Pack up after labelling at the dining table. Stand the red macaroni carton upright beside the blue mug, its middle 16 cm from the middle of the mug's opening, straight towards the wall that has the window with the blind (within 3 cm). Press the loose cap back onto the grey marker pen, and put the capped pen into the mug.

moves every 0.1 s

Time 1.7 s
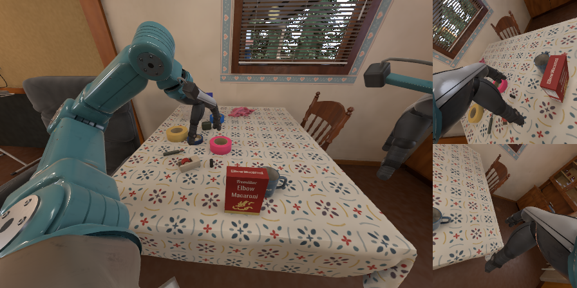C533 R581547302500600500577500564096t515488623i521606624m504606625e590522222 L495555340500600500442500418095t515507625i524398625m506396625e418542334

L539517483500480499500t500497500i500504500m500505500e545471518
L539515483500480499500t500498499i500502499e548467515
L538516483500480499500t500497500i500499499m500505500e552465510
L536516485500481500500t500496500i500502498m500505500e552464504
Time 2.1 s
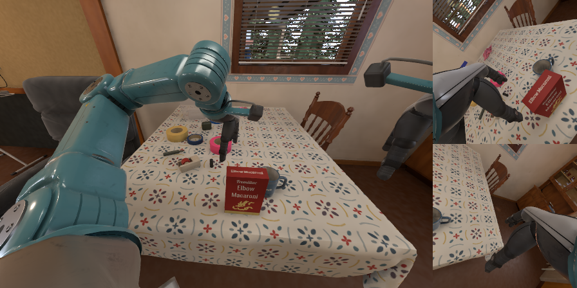C533 R581547302500600500577500564096t515488623i521606624m504606625e590522222 L511562333500600500468500405084t515503624i523405627m506402625e438528340

L533514486500483500500i500502498m500505500e548465498
L526511489500486499500i500496499m500501500e539470493
L518507492500490499500t500489500i500496500m500506500e527477492
L510504495500495499500t500499500i500501499m500502500e515486494
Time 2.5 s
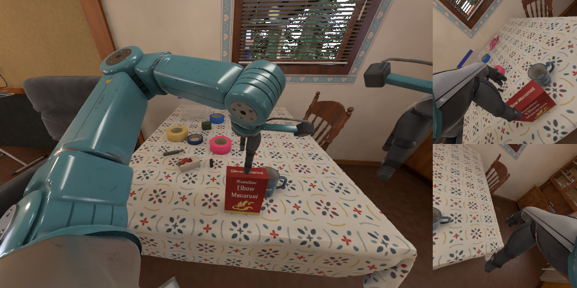C533 R581547302500600500577500564096t515488623i521606624m504606625e590522222 L522567328500600500489500401079t516498625i524402626m506406625e455516338

Li500501499
Li500500499
L500500500500500500500t500501500m501500500
Lt500501500i500503500
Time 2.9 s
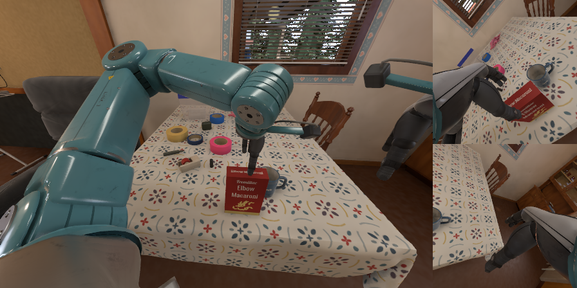C533 R581543302500600500576500564096t515488623i521606624m504606625e590518222 L523563327500600500491500400077t515498625i523404626m506408625e456510336

hold
hold
L500504500
L500511500t500501500i500499500
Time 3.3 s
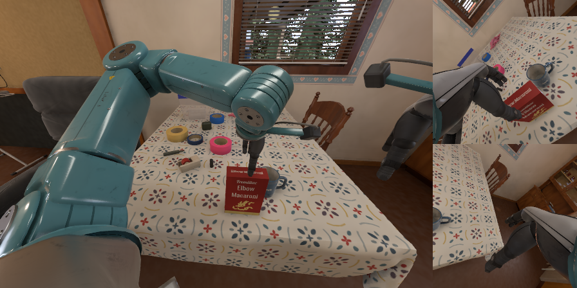C533 R581543302500600500576500564096t515488623i521606624m504606625e590518222 L523565327500600500491500400076t515499625i523407626m507408625e457510337

L499519500500499500500t499500500i501500500
L499525500t500495500i500502500m499503500
L500528500t500499500i500502500
L500528500t500499500i500501500m500501500
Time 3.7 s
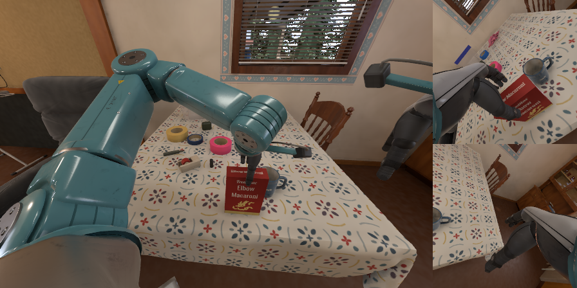C533 R581543302500600500576500564096t515488623i521606624m504606625e590518222 L523575327500600500492500400072t515496625i524408626m506410625e459513338

L500524500t500492500i500504500m500505499
L500518500t500499500i500502500m500501500e505511504
L500511499t500497500m500503500
Lt500502500i500501500m500499501
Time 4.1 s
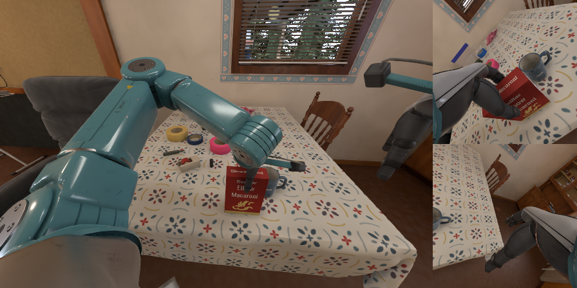C533 R581547302500600500577500564096t515488623i521606624m504606625e590522222 L523586327500600500491500400067t515493625i524411626m506413625e461521340

Lm500499500
Lt500502500i500499500m500501500
L500500501t500496500i500505500m500507500
Lt500490500i500510500m500512500
Li500511500m500512500
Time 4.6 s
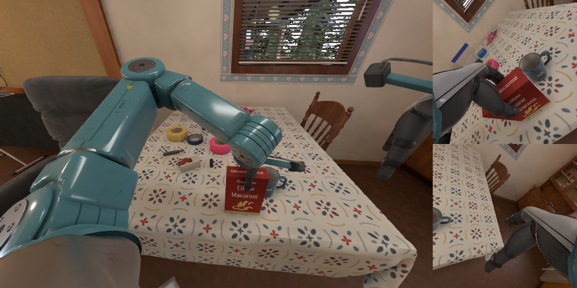C533 R581547302500600500577500564096t515488623i521606624m504606625e590522222 L523586327500600500491500400055t515489625i524418626m506420626e461521340

Lt500491500i500511500m500512500
Lt500491500i500511500m500505500
Lt500491500i500506500m500501500
Lt500503499i500505499
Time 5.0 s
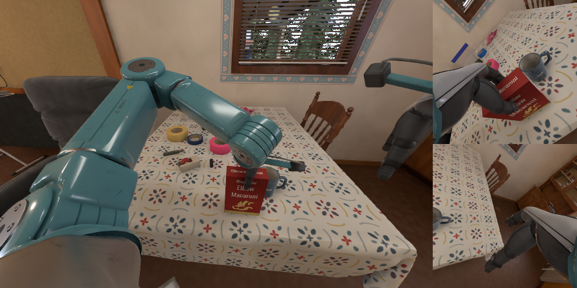C533 R581547302500600500577500564096t515488623i521606624m504606625e590522222 L523586327500600500491500400042t515483625i524426626m506426626e461521340

Lt500490498i500506499m500508498
Lt501478494i499512497m500514495
Lt502468491i498514496m499516494
Lm499515495
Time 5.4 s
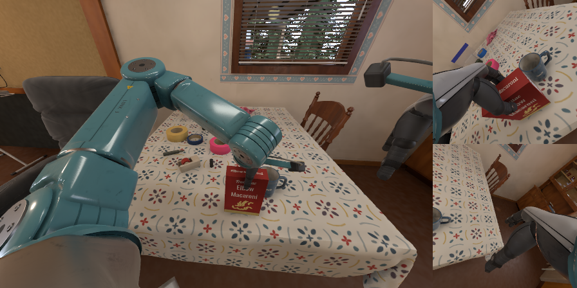C533 R581547302500600500577500564096t515488623i521606624m504606625e590522222 L523586327500600500491500400039t515482624i523429625m506428625e461521340

Lt503469492i498515497m499516495
Lt503471492i499515497
Lt503472493i499514497
Lt502475494i499513497m500514496
L500494500t502478495i499511497m500513496
L500486501t501479496i499510498m500512497
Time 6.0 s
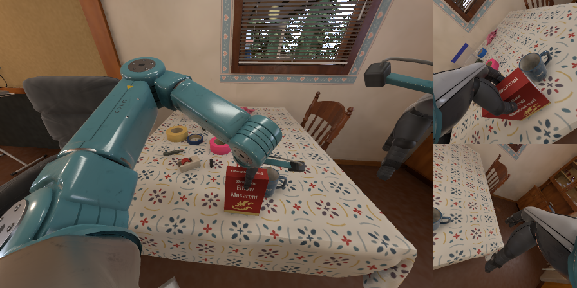C533 R581547302500600500577500564096t515488623i521606624m504606625e590522222 L523586327500600500491500400039t515482624i524429625m507428626e461521340

L501473502t501481496i499509498m499511497
L501461502t501482496
L503451505500501500500i499508498
L505447509500502500500t501482497m500510497
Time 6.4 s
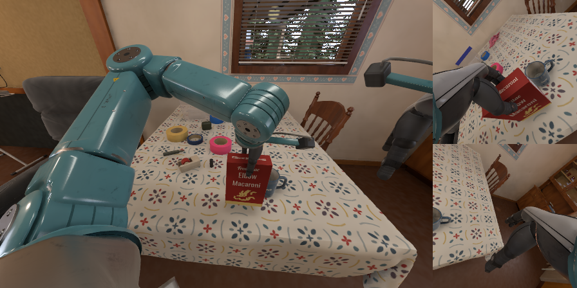C533 R581547302500600500577500564096t515488623i521606624m504606625e590522222 L524571328500600500490500400039t515483624i524429625m506428626e457515338

L510453520500505500500t501480496i499509498m500511496e489484491
L516465532500509500500t501479496
L521478543500512500500t502478496
L523490548500514500500i499510498
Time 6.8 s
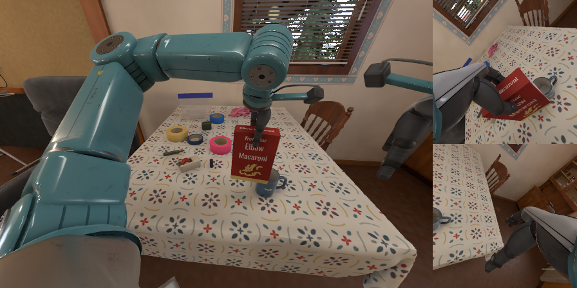C533 R581543302500600500576500564096t515488623i521606624m504606625e590518222 L529552340500600499480499402039t515483624i524429625m507428626e453507335

L524497549501514500500m499512496
L524499549501514499500e507513507
L524499549501515499500
L524500550501515499500
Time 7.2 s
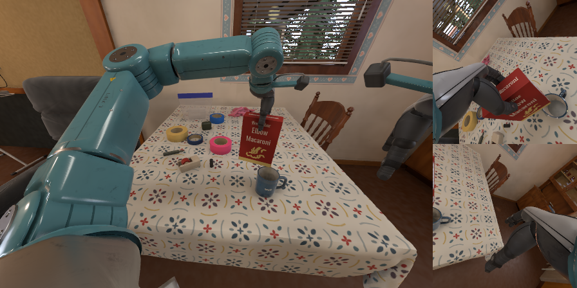C533 R581547302500600500577500564096t515488623i521606624m504606625e590522222 L540555361499600499459499409039t515483625i524429625m506429626e457516338

L524506548501514499500t501479496i499509498m500511497
L523515545501512499500
L518529538501509499500
L514541527501505499500t500480496
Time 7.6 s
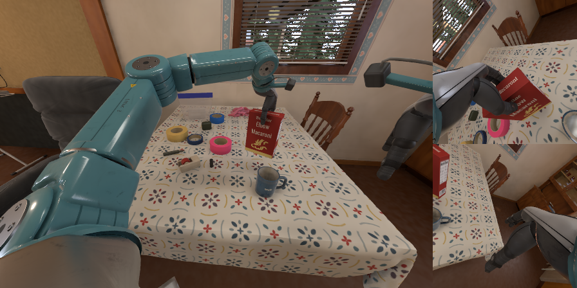C533 R581547302500600500577500564096t515488623i521606624m504606625e590522222 L549561380500600500444499417039t515483625i524429625m507428626e465521340

Re500501500 L509546517e509523507
L507543512
L505535508
L504524505500501500500
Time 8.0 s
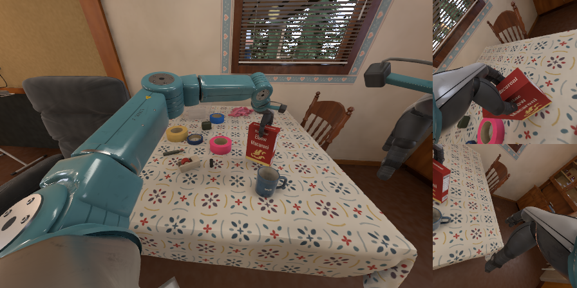C533 R581547302500600500577500564096t515488623i521606624m504606625e590522222 L552579386500600500443500418039t515483624i524429625m507428626e468529342

L502513502t501481496
hold
hold
L500498500
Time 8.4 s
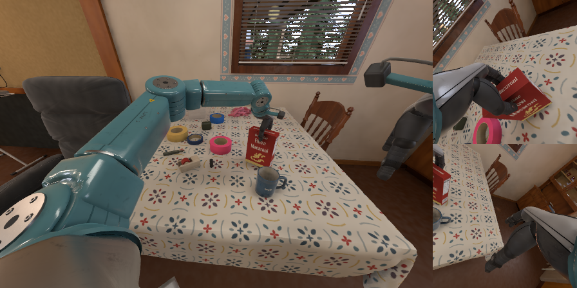C533 R581547302500600500577500564096t515488623i521606624m504606625e590522222 L553583387500600500442500419039t515483624i524429625m507428626e469531342

hold
L500500500
L500503499
L500504499
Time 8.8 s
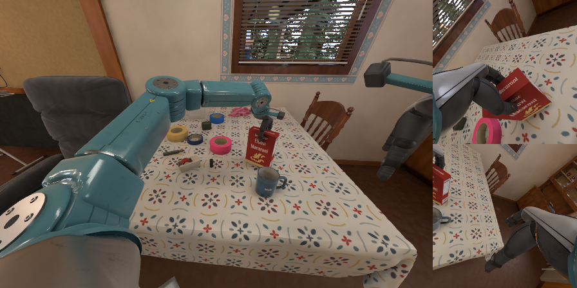C533 R581547302500600500577500564096t515488623i521606624m504606625e590522222 L553583387500600500442500419039t515483624i524429625m507428626e469531343

L500505500t501482496i499508498m499510496
L499504500t500491499i500504499m500505498
L499502500t500501500i500499500m501500500
Lm500499500
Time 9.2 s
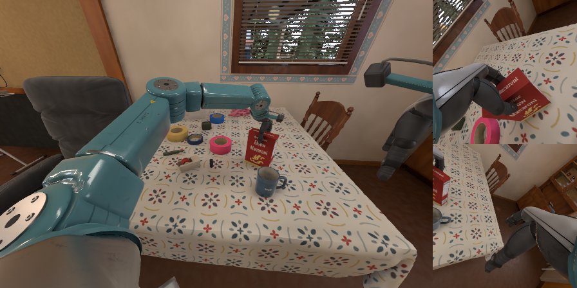C533 R581547302500600500577500564096t515488623i521606624m504606625e590522222 L552586387500600500442500419041t515484625i524428625m507428626e469532343

Lt500501500i500498500m500498500
Lt500501500i500498500m500498500
Lt500502500i500497500m500496500
Lt500508500i500490500m500490500
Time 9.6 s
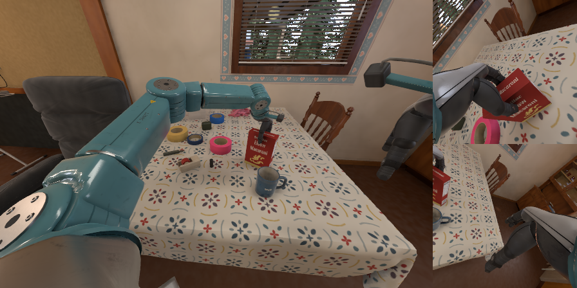C533 R581547302500600500577500564096t515488623i521606624m504606625e590523222 L553585387500600500442500419046t515487625i524426626m507425626e469532343

Lt500514499i500486500m500486499
Lt500515499i500485500m500486499
Lt500507500
Lt500500501
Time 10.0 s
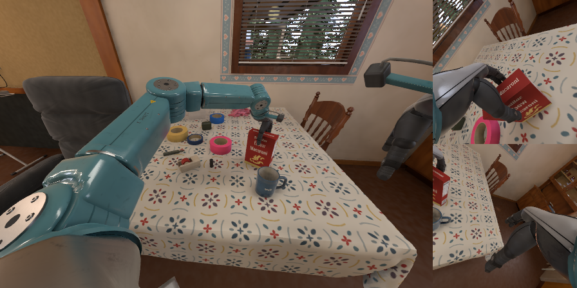C533 R581547302500600500577500564096t515488623i521606624m504606625e590523222 L553585387500600500442500419076t515501624i524410626m507410625e469532343

Lt500497500
hold
hold
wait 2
L500491500
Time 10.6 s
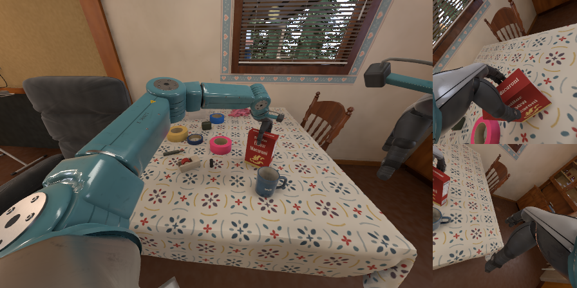C533 R581547302500600500577500564096t515488623i521606624m504606625e590523222 L553585387500600500442500419074t515498624i524409626m507409625e469532343

L500480500
L500466500
L497460500500499500500t500499500i500501500m500501500
L480469503500495500500
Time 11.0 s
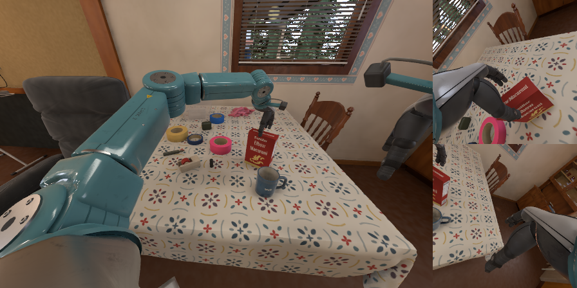C533 R581547302500600500577500564096t515488623i521606624m504606625e590522222 L552573387500600500443500418074t515498624i524409626m507409625e469527342

L461486506500490500500t500497500i500502500m500502500
L448500509500487500500t500495500i500501500e457504503
L445507509500487500500t500491501i500503500m500504500e455509502
L445510509500487500500t500498500i500499500m500501500e456512500
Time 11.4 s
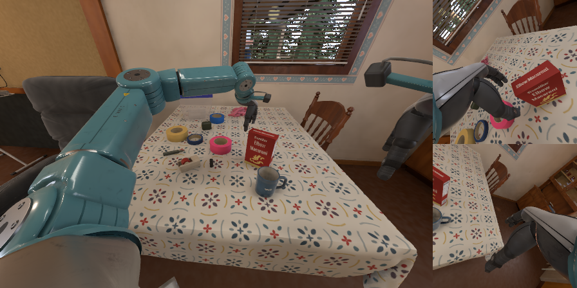C533 R581547302500600500577500564096t515488623i521606624m504606625e590522222 L533571390500600500457501410067t515493624i524411626m507411625e453527342

L445510508500486500500t500495500i500503500m500503500
L445510508499486501500t500501500i500502500
L445510509499487501500t500498500i500501500
L445510509500487501500t500492500i500504500m500505500
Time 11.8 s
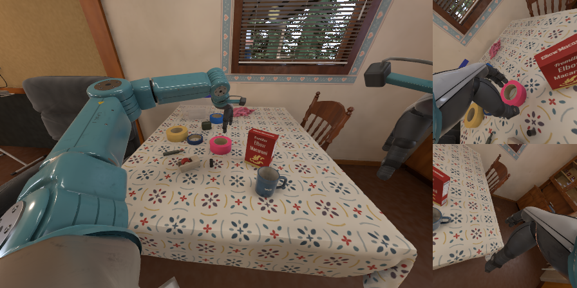C533 R581547302500600500577500564096t515488623i521606624m504606625e590522222 L509575394500600500475500403062t515491624i524413626m507414625e436533340

L445510509500486500500t500498500i500504500m500504500
L445510509499486500500i500504500
L445510508499486501500t500498500i500501500m500502500
L445510508500486501500t500501500i500502500
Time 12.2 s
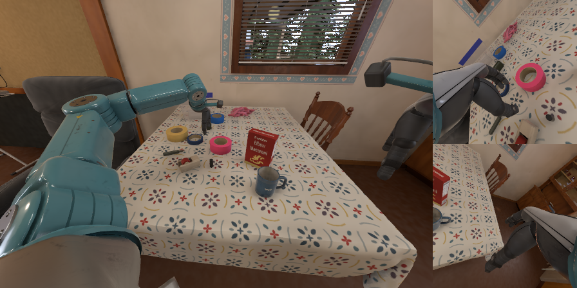C533 R581547302500600500577500564096t515488623i521606624m504606625e590522222 L486579398501600500495500400055t515487624i524417626m507418625e422541336

L445510509500487501500t500498500
L445510509500487501500t500492499i500505499m500504499
L445510509500486500500t500498500i500504500m500503500
L445510509500486500500t500497500i500502500e481519485
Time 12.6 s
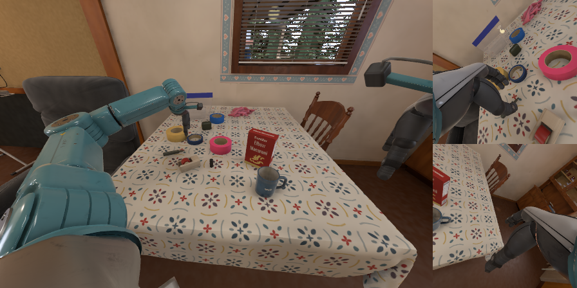C533 R581547302500600500577500564096t515488623i521606624m504606625e590522222 L463583402501600500515500401046t515482624i524421625m507421625e412551330

L445511509500486501500t500494499i500504500m500504500e485516486
L447517508500487501500t500501500i500501500m499500500e486515486
L453524508500488500500t500496500i500503500m500503500e488513487
L466532506500492501500t500503500i500501500m500501500
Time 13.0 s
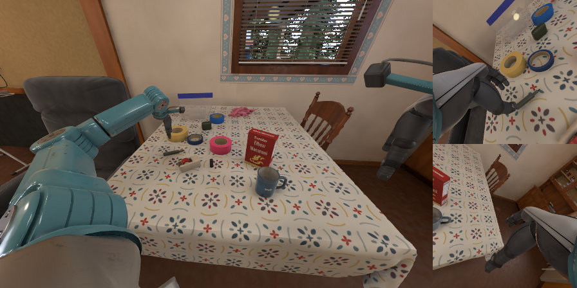C533 R581547302500600500577500564096t515488623i521606624m504606625e590523222 L441591405501600500534500406043t515481624i524423625m506423625e406558324

L480536503500495501500t500502500m500501500
L491531501
L496522500
L499511500
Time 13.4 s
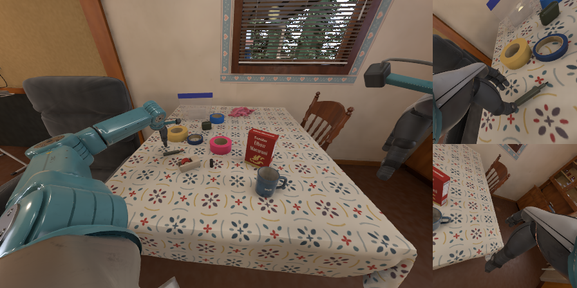C533 R581547302500600500577500564096t515488623i521606624m504606625e590523222 L435603406500600500538500407044t515482624i524424625m506424625e404560322

L500504500
hold
hold
L500509501500502500500
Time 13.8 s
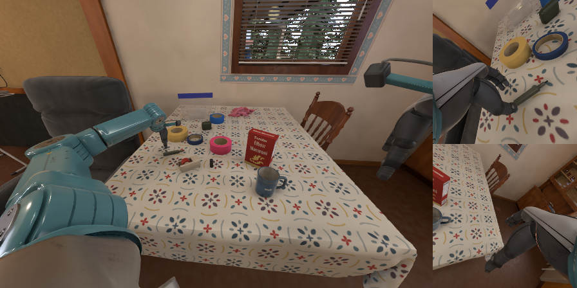C533 R581547302500600500577500564096t515488623i521606624m504606625e590523222 L435604406500600500538500407044t515483624i524424625m506424625e404561322

L499519502500504500500t500498500i500502500m500502500
L499528502t500497500i500501500m500501500
L499530501501502500500t501490499i500505499m500504499
L500527500t500496500i500504500m500504500
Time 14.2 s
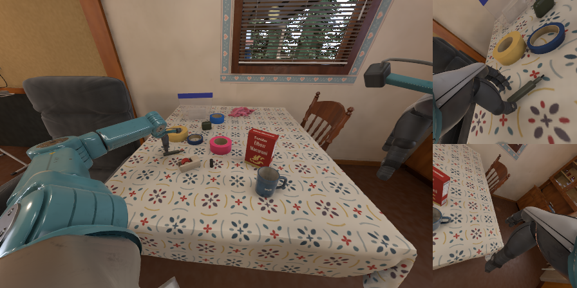C533 R581547302500600500577500564096t515488623i521606624m504606625e590523222 L435615407500600500534500406039t515479624i524426625m506425625e404562321

L500521499t500496500i500502500m500502500
L500511500t501488498i499506500m500507499
L500504500t500501500i500500501m500500501
Lt500494499i500504499m500504499
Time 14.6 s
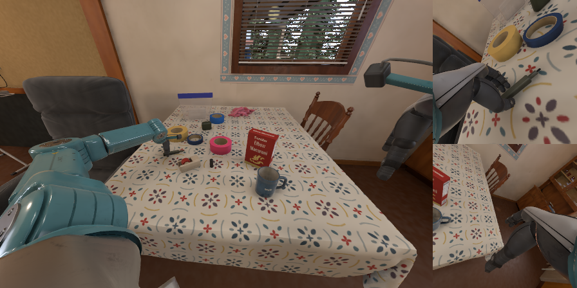C533 R581547302500600500577500564096t515488623i521606624m504606625e590523222 L435620407500600500534501406024t516470623i523431625m506431624e404562321

Lt499504501i501501500m500500501
Lt500499501i500505500m500504500
Li500503501
Lt500498500i500504500m500504500
